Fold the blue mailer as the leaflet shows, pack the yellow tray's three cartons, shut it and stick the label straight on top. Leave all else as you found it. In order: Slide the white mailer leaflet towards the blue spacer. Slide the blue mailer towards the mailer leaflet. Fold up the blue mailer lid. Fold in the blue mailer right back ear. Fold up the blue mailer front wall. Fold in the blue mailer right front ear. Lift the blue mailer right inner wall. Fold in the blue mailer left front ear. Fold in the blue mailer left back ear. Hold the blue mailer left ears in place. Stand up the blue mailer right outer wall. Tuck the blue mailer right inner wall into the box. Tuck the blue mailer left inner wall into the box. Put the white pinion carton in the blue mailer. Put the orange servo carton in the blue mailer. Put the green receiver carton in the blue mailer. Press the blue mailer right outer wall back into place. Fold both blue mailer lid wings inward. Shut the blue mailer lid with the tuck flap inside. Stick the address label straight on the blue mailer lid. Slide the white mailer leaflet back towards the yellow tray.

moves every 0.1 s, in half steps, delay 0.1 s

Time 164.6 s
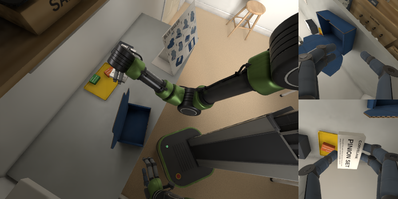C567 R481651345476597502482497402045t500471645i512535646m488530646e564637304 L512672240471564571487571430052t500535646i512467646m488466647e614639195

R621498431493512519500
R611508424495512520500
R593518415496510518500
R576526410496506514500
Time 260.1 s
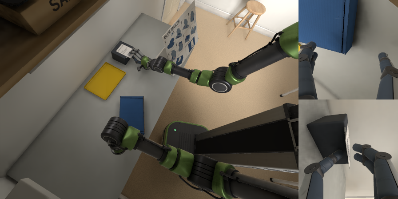C567 R489686410421504561497400502018t500482646i512516647m488517646e604638338 L482680273499594534504534406126t500575645i512426647m488426647e562629237

Rt500505500i500494500m500495500
Rt500505500i500494500m500495500
Rt500505500i500494500m500495500
Rt500505500i500494500m500495500
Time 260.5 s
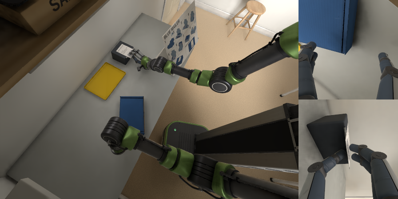C567 R489686410421504561497400502006t500488646i512509647m488512646e604638338 L482680273499594534504534406126t500575645i512426647m488426647e562629237

Rt500505500m500495500
Rt500505500i500499499m500495500
Rt500501500i500497499m500499500
Rt500505497i500493497m500497498
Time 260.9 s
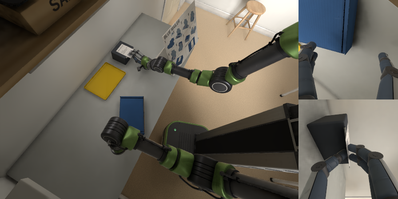C567 R489686410421504561497400502000t500492646i512507648m488508647e605638338 L482680273499594534504534406126t500575645i512426647m488426647e562629237

Rt500510494i500489495m500493496
Rt500513493i500487495m500491496
Ri500488495
hold
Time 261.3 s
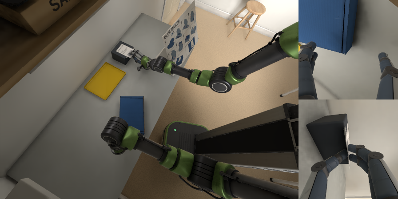C567 R488686410421504561497400502000t500493645i512506647m488507646e604638338 L482680273499594534504534406126t500575645i512426647m488426647e562629237

Rm500493497
hold
hold
Rt500511495
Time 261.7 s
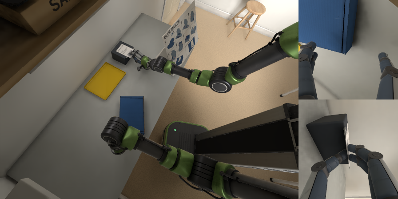C567 R488686410421504561497400502000t500493645i512506647m488506646e604638338 L482680273499594534504534406126t500575645i512426647m488426647e562629237

hold
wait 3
R504496496
R515484491
R529472484
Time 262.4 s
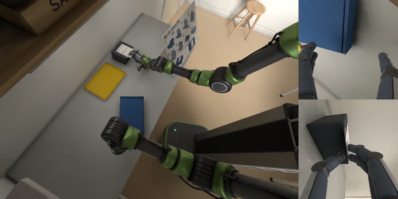C567 R489685410421504561497400502000t500493645i512505647m488506646e605638337 L482680273499594534504534406126t500575645i512426647m488426647e562629237

R542460477
R548454474
R546450474
R544452477
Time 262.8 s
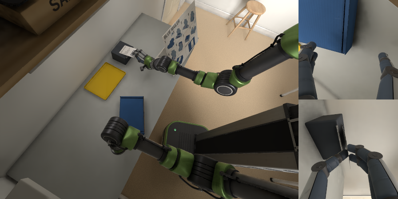C567 R494680407421504561497400502000t500493645i512505647m488507646e611639334 L482680273499594534504534406126t500575645i512426647m488426647e562629237

R542454477
R544454477
R544452477
R546452476
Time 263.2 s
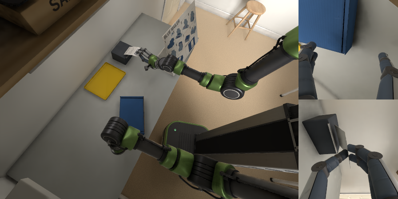C567 R501673404421504561497400502000t500493645i512505647m488507646e619639330 L482680273499594534504534406126t500575645i512426647m488426647e561629237

R546452476
R544456477
R533468484
Ri500489495m500492496
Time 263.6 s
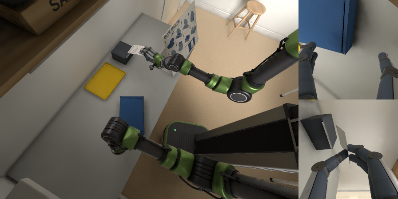C567 R508666400421504561497400502000t500493645i512505647m488507646e628639325 L482680273499594534504534406126t500575645i512426647m488426647e561629237

R508490495
hold
hold
hold
hold
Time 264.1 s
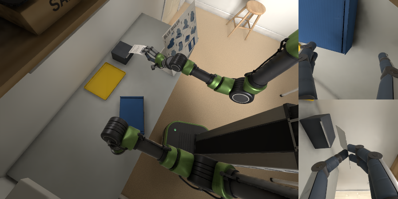C567 R509665399421504561497400502000t500493645i512505647m488506646e628639324 L482680273499594534504534406126t500575645i512426647m488426647e561629237

hold
L504498498
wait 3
R495498456500494500500 L504498500
R489498413498488500500 L504498502
R485496375498482498500
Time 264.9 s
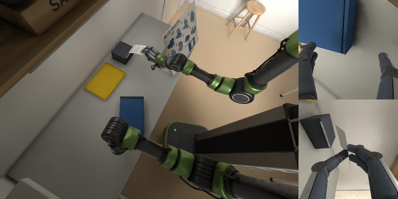C567 R509665399420504560497400502000t500493645i512505647m488506646e629639324 L482680273499594534504534406126t500575645i512426647m488426647e562630237

R484496361498478498500
R481492357498478498500
R481492355498476498500
R479488357500476498500
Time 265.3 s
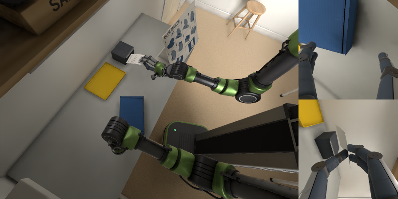C567 R505664376414506551495400503000t500493645i512505647m488506646e636637325 L483679273499594534504534406126t500575645i512426647m488426647e562630237

R481488357500474498500
R481484357502474498500
R481484357502474498500
R481484357502474498500
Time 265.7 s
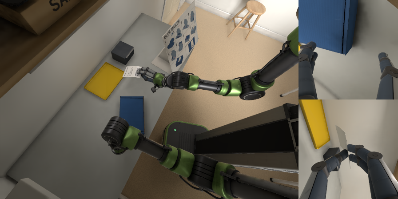C567 R502663356409507541494400503000t500493645i512505647m488506646e638637329 L482680273499594534504534406126t500575645i512426647m488426647e562630237

R479486357500472498500
R477490355500472496500
R477494355500472496500
R477496355500472496500i500488494
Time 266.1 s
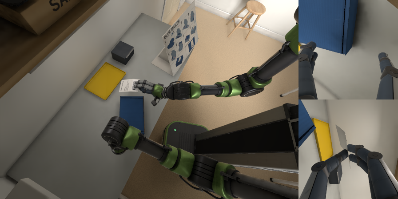C567 R498661331404508527492400501000t500493645i512505647m488506646e635638333 L482679273499594534504534406126t500575645i512426647m488426647e562630237

R480502363500474494500
R489518401499480484500
R502536442500488474500
R514546477500494468500
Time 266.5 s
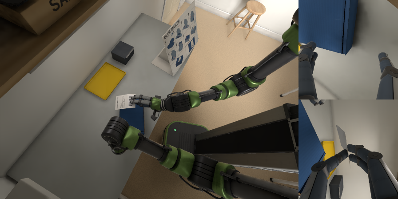C567 R495661313402511516489401500000t500493645i512505647m488507646e629639334 L482680273499594534504534406126t500575645i512426647m488426647e562630237

R521550492502496468500
R528552500502498472500
R532554502502500474500
R528546502502500476500
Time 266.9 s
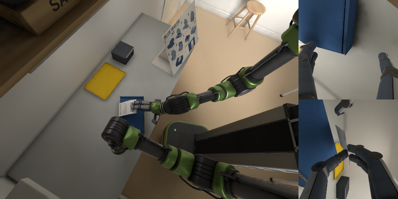C567 R498669310405527513473404499000t500493645i512505647m488507646e627639333 L482680273499594534504534406126t500575645i512426647m488426647e562630237

R520534501500500474500
R514522499500500472500
R510516499501500466500
R508514499501500464500
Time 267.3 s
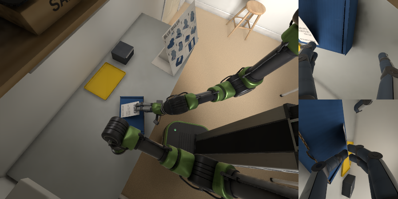C567 R502676310410541513458409499000t500493645i512505647m488507646e625639332 L483680273499594534504534406126t500575645i512426647m488426647e562630237

R504512500501500462500
R502514500501500466500
R502514500502500470500
R502514500502500476500
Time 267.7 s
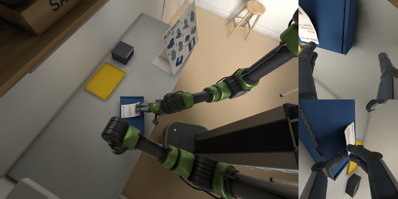C567 R502679310420558514441419498000t500493645i512505647m488507646e618639329 L482680273499594534504534406126t500575645i512426647m488426647e562630237

R504512500501500480500
R504508500
hold
hold
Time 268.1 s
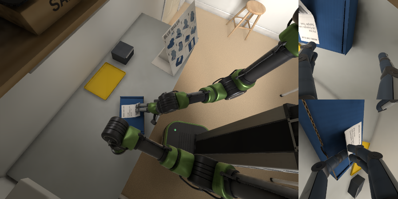C567 R503681310426566514433425497000t500493645i512505647m488507646e614639328 L482680273499594534504534406126t500575645i512426647m488426647e562630237

R502500500
hold
hold
L507514534500498500500
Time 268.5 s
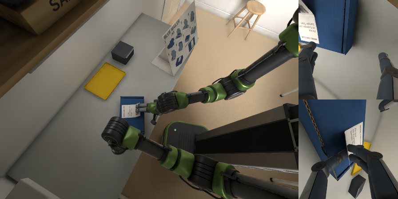C567 R503682310426566514433426498000t500493645i512505647m488507646e614639328 L482680273499594534504534406126t500575645i512426647m488426647e562630237

L513530567
L517542589
L518546587
L515546561
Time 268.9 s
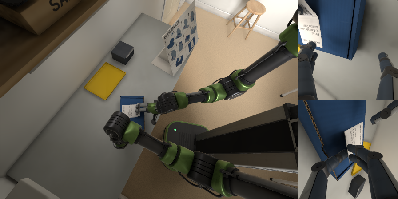C567 R503682310426566514433426498000t500493645i512505647m488507646e614639328 L484684282499594534505534406126t500575645i512426647m488426647e561628242

L509546535
L505544514
L502542504
L502532500
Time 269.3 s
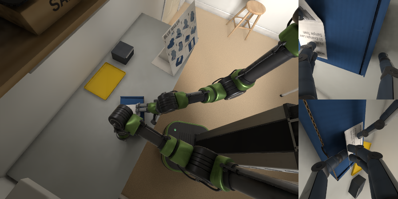C567 R503682310426566514433426498000t500493645i512505647m488507646e614639328 L485691288498594534505534406126t500575645i512425646m488425646e560627243

hold
Li500504501m500504502
Li500506502m500507503
Li500508503m500509504
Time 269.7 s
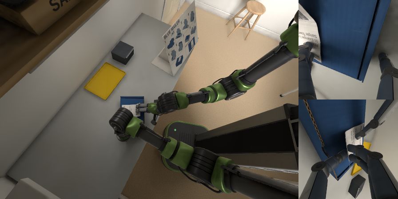C567 R503682310426566514433426497000t500493645i512505647m488506646e614639328 L485693288498593537504537407126t500575645i512421644m488420644e561628243

L504512502492500499500i500509504m500510504
Li500510504m500511505
Li500511505m500512505
Li500511505m500513505
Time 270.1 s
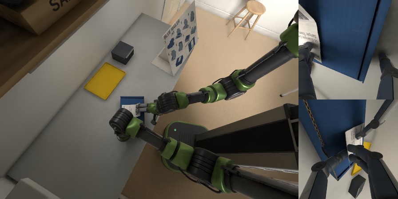C567 R503682310426566514433426498000t500493645i512505647m488506646e614639328 L485693288498592538504538408126t500575645i512422644m488421644e561628242

R500498502 Li500512505m500513505
Li500512505m500514505
Li500513505m500514506
Lm500515506
